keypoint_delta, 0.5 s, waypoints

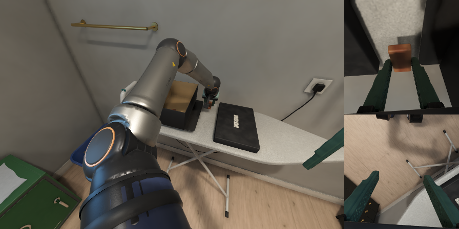R 263 209 76, 0 100 0, -42 0 91, 80. L 229 463 653, 19 84 50, -94 1 34, 34. Camera 1402, 0 64 76, 100 0 0

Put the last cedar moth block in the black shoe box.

R500500500 L474390509508500498496500502
